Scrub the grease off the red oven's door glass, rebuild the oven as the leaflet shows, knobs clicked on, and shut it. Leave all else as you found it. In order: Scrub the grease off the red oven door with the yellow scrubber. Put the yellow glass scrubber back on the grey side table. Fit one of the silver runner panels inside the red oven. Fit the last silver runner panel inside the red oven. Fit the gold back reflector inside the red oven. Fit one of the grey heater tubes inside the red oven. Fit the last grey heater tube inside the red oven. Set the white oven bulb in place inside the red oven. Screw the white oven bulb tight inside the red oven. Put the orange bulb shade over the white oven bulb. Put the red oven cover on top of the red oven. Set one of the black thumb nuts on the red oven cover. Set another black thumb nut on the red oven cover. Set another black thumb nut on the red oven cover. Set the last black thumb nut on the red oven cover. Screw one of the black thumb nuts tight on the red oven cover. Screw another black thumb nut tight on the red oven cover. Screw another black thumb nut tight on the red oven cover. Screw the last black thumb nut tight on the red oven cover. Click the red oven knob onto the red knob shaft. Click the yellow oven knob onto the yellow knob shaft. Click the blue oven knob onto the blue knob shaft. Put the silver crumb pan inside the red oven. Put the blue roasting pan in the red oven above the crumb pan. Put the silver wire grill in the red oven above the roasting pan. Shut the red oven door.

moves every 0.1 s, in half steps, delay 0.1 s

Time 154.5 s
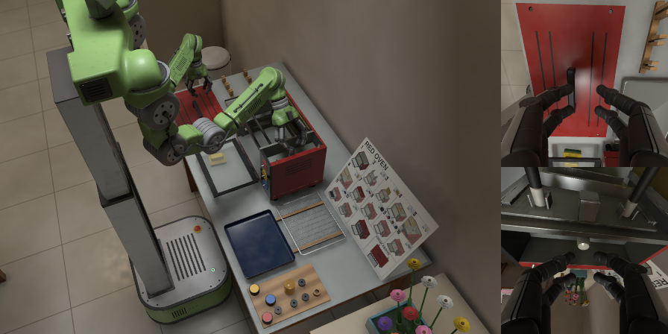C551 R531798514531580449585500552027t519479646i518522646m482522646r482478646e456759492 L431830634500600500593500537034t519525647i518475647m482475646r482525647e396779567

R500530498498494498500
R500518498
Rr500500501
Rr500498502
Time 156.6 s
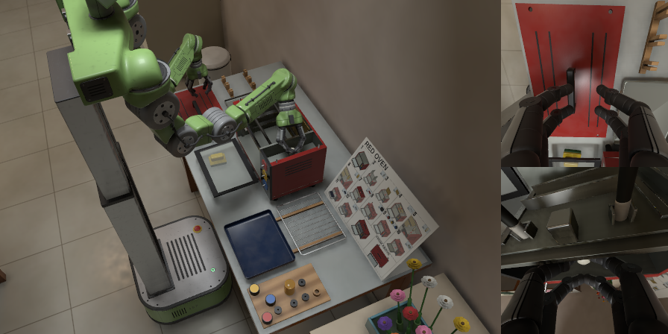C551 R530803514509579439599500515015t518483646i518515646m482504642r482494643e466754500 L431831635500600500593500537034t519525647i518475647m482475646r482525647e396779567

R497498496
hold
hold
hold
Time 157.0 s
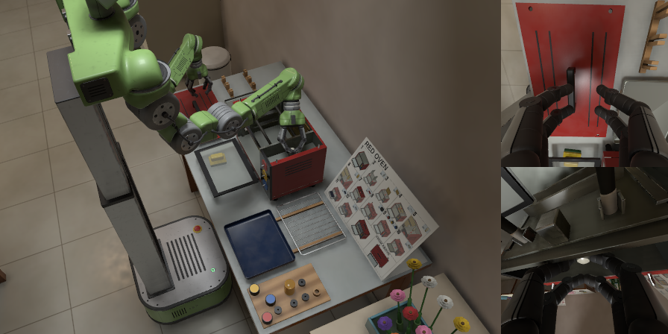C551 R530803513501579439600501503016t518483646i518515646m482504642r482494643e470751501 L431830634500600500593500537034t519525647i518475647m482475646r482525647e396779567

hold
Rt500511496i500485495m500491496r500509496
R498498498t500501500i500499500m500499500r500501500
Rt500499500i500501500m500501500r500499500
Rt500499500i500501500m500501500r500499500
R498498500t500498499i500501499m500502499r500498499
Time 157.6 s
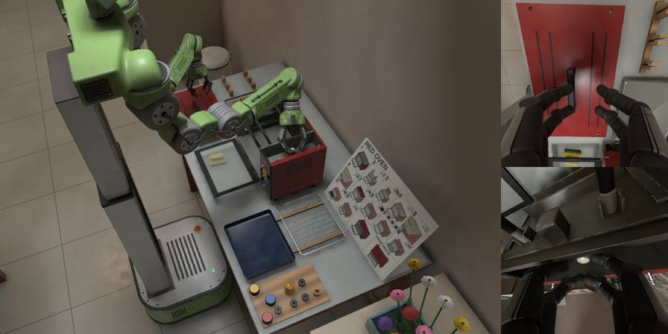C551 R530803513501579439600500503019t518481647i518517646m482506643r482492643e470751501 L431830634500600500593500537034t519525647i518475647m482475646r482525647e396779567

R496494501t500497500i500502500m500502500r500498500
R496478503t500492500i500508500m500514502r500489502
R496458501t500491500m500515503r500487503e500460502 Le500502502
R498440492502500500500t500494500m500514503r500488503e499442496 Le500504502
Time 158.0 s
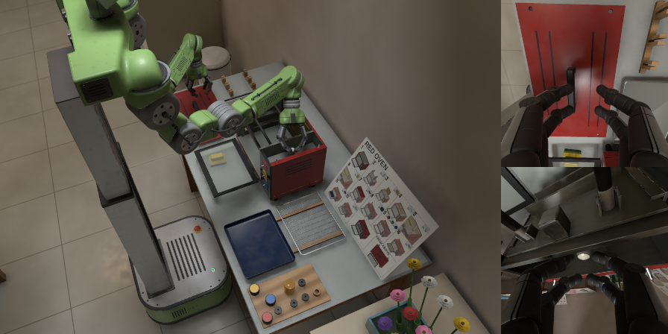C551 R530800514501579439600500502029t518476647i518521646m482513644r482486644e470749502 L431831634500600500593500537034t519525647i518475647m482475646r482525647e396779567

R502438477504498501500t500501500m500508502e497442486 Le500504502
R515458440507496503500r500496501e495472462
R526484403511494504500m500502500e492508440
R530502380515494505500e490526427
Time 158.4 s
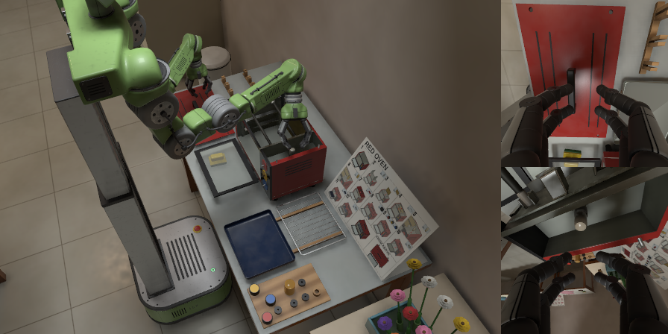C551 R531790506502581442600501504034t518474647i518525646m482524646r482476647e469740498 L431831635500600499593500537034t519525647i518475647m482475646r482525647e396780567

R528508372518492507500m500501500r500499500e488530427
R522512371518490507500e484530430
R512518373517490505500e479532433 Le500498500
R500526374517492503500e471534436
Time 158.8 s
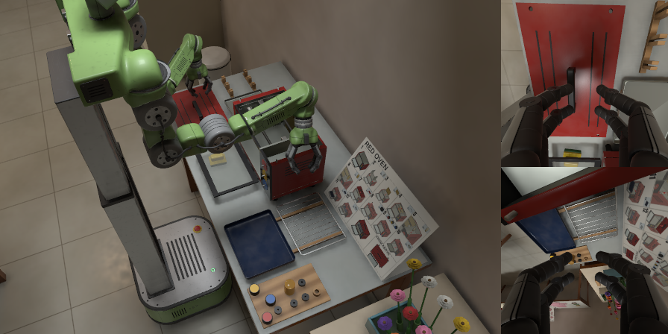C551 R537793479501589454599504511034t518475647i518525646m482524646r482475647e465746482 L431830634500600500593500537034t519525647i518475647m482475646r482525647e396780567

R490532376517490503500e468532441
R482538377517490505500e467530447 Le500498500
R478540378517490503500e468528451
R474544379517490503500e471526457
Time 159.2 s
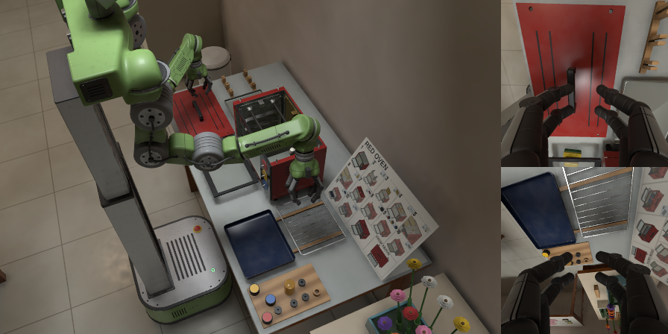C551 R534800453501594467598505519034t518475647i518525646m482524646r482475647e458753469 L431830634500600500593500537034t519525647i518475647m482475646r482525647e396780567

R472546379517490503500e478524460
R473544381517490503500e486520462 Le500496500
R471544383517490503500
R471548385517490503500
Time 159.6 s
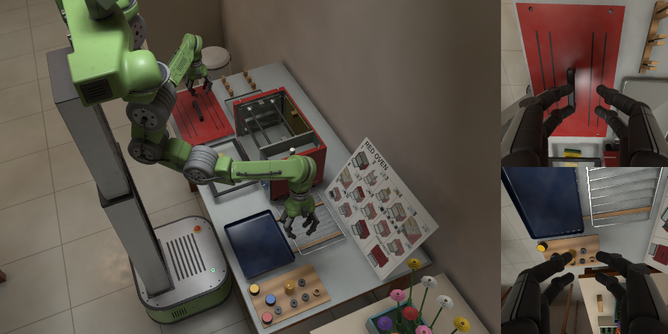C551 R529810428501598480596504527034t518475647i518525646m482524646r482475647e453758460 L431830634500600500593500537034t519525647i518475647m482475646r482525647e396780567

R472556387517490503500
R476564399519490502500
R480570416517490503500
R488564447513492502500
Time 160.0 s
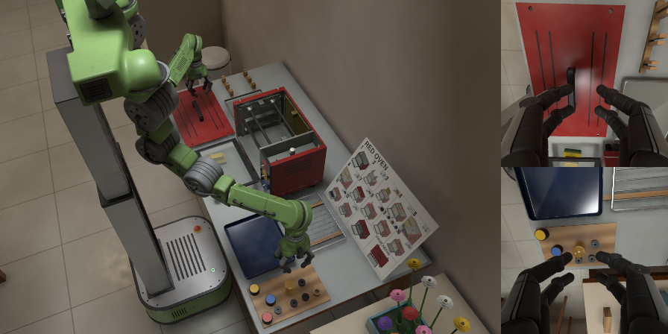C551 R523823406500600494594502534034t518475647i518525646m482524646r482475647e456759450 L431830634500600500593500537034t519525647i518475647m482475646r482525647e396779567

R493548477508496500500
R497530496504498499500
R498516502
hold
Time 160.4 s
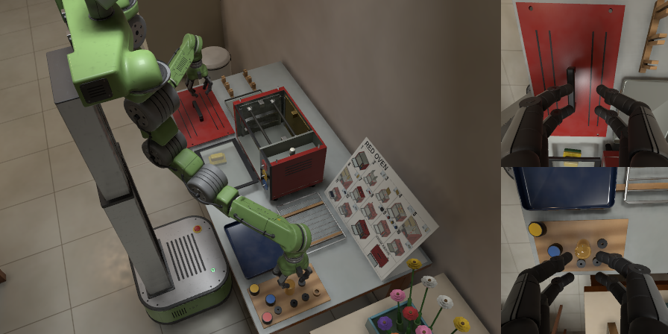C551 R522833401500600500593500537034t518475647i518525646m482524646r482475647e459760444 L431830634500600500593500537034t519525647i518475647m482475646r482525647e396779567

R498500500
hold
hold
hold
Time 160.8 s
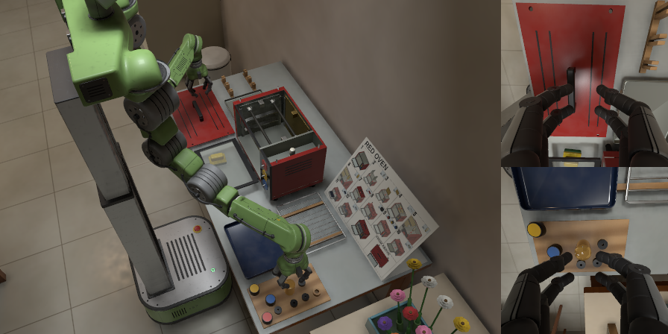C551 R522833401500600500593500537034t518475647i518525646m482524646r482475647e459761444 L431830634500600500593500537034t519525647i518475647m482475646r482525647e396779567

hold
hold
R497496505
hold
hold
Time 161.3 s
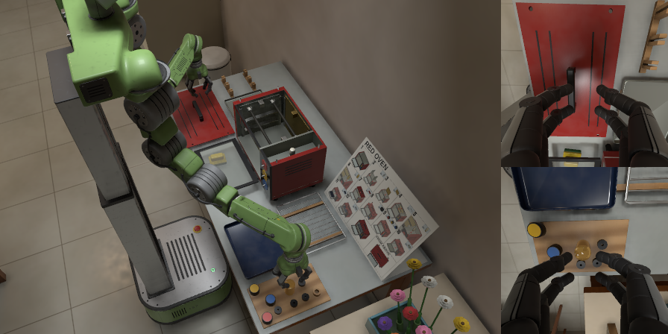C551 R522833402500600500593500537034t518475647i518525646m482524646r482475647e458761444 L431830634500600500593500537034t519525647i518475647m482475646r482525647e396779567

hold
R496518501t500499500i500501500m500502500r500499500
R493538503502498500500
R493554503m500501500
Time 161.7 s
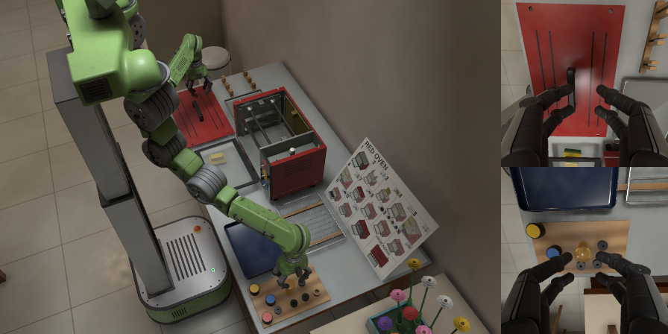C551 R521836402500600500593500537035t518474647i518525646m482525646r482475647e458761445 L431830634500600500593500537034t519525647i518475647m482475646r482525647e396779567

R494558501
R494552501
R496538501
R498520500
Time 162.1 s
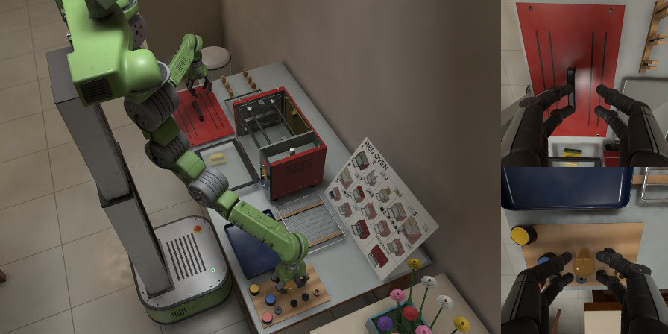C551 R520847402500600501593500538036t518474647i518526646m482526646r482474647e459764444 L431830634500600500593500537034t519525647i518475647m482475646r482525647e396779567

hold
hold
hold
R498498500500502500500t500506500i500495500m500495500r500506500
R498500500t500511500i500490500m500489500r500511500
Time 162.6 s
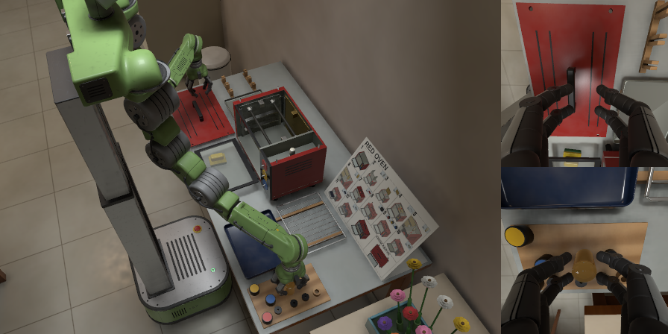C551 R520849402500600501593500538036t518474647i518526646m482526646r482474647e459764444 L431830634500600500593500537034t519525647i518475647m482475646r482525647e396779567

Rt500512500i500489500m500488500r500512500
R498500500500498500500t500505500i500489500m500489500r500506500
R498498500t500505500i500496500m500498500r500506500
Rt500504499i500497499m500496498r500506498
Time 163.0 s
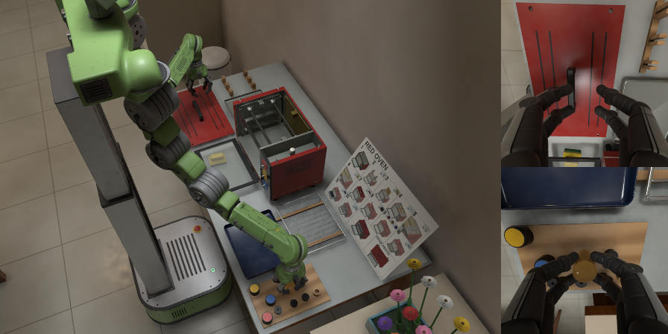C551 R521849402500600501593500537015t518485647i518516647m482516647r482484647e459764444 L431830634500600500593500537034t519525647i518475647m482475646r482525647e396779567

Rt500511496i500490496m500487495r500515494
Rt500515493i500480491m500478490r500522490
Rt500516492i500477489m500476488r500523489
Rt500514493
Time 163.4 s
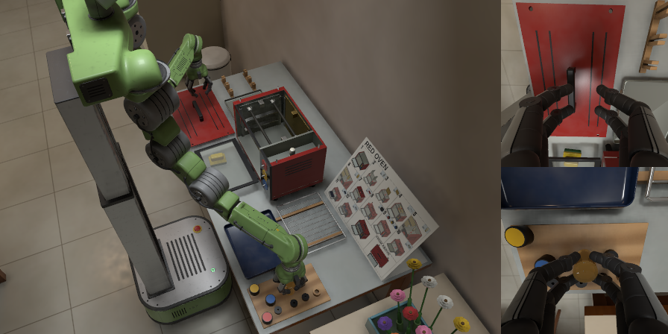C551 R520849402500600501593500538011t518488646i518515646m482515647r482487646e459764444 L431830634500600500593500537034t519525647i518475647m482475646r482525647e396779567

Rm500477489
R498494500i500479490m500478490
R498476500
R498456502
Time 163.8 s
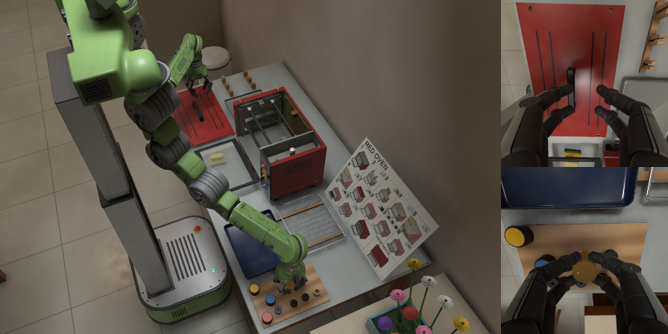C551 R520849402500600501593500538010t519488646i518514646m482514646r482487646e459764444 L431830634500600500593500537034t519525647i518475647m482475646r482525647e396779567

R503438514
R510426531
R519418555e495478525 Le500502500
R527414576
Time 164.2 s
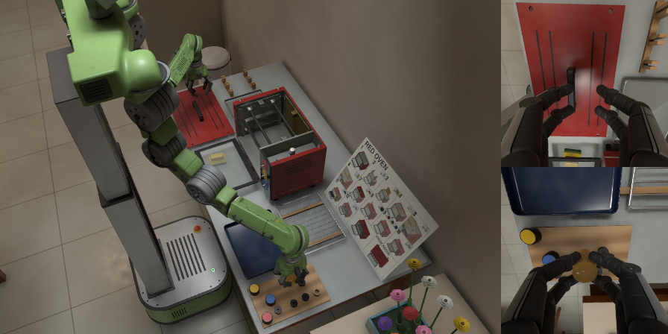C551 R522837405500600500593500538010t519488646i518514646m482514646r482487646e457763446 L431830634500600500593500537034t519525647i518475647m482475646r482525647e396779567

R529412588
R532410590
R532412590
R532410592
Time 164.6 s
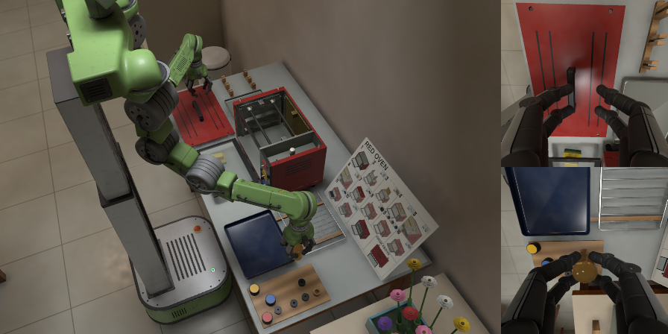C551 R528819423500600500593500538010t519488646i518514646m482514646r482487646e457758453 L431830634500600500593500537034t519525647i518475647m482475646r482525647e396780567

R531414594
R529416596
R524422601
R517428609
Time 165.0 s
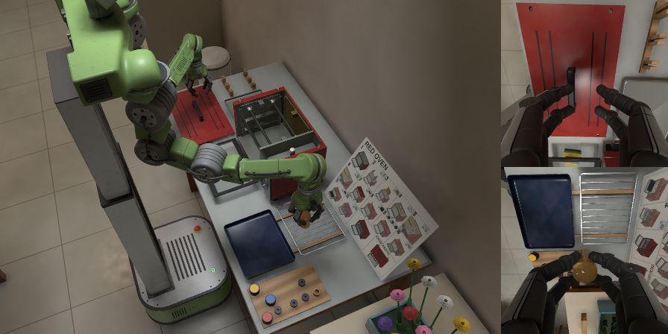C551 R535800442500600500593500538010t519488646i518514646m482514646r482487646e461752458 L431830634500600500593500537034t519525647i518475647m482475646r482525647e396780567

R509440617e511466537 Le500502500
R501452620
R494464624
R488474625
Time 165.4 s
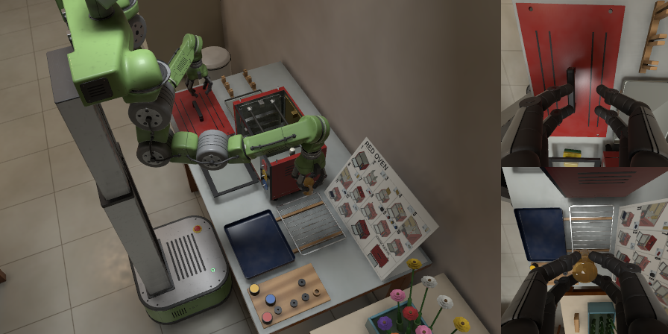C551 R538788467500600500593500538010t519488646i518514646m482514646r482487646e464745466 L431830634500600500593500537034t519525647i518475647m482475646r482525647e396780567

R482484626
R480488626e498490543 L497500496
R473494623e496490544 L494510489
R468502618e496498542 L486524480
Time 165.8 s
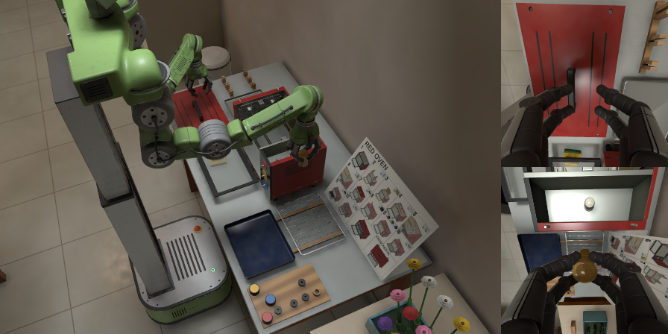C551 R535784494500600500593500538010t519488646i518514646m482514646r482487646e464743475 L431831634500600500593500537034t519525647i518475647m482475646r482525647e396780567

R469522594 L479540467e483508465
R474538564 L476550460e477502456
R484550532t499513494i501479490m501479490r501522489 L479556465e483498463
R493558507i501479490m501479491r501522489 L487554476
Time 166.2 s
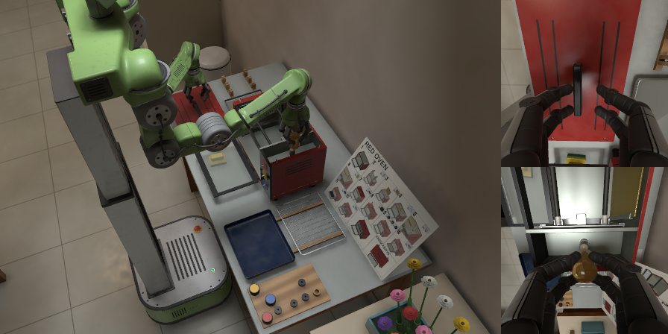C551 R530788515500600500593500538010t519488646i518514646m482514646r482487646e463745483 L428838629500600500593500537034t519525647i518475647m482475646r482525647e392781560

R499554496i501479490m501479491r501522489 L494542489
R501548496i501479489m501478490r501522489 L497532496
R500534498i501479490m501478490r501522489 L500518500
R498526498i501479490m501478490r501522489
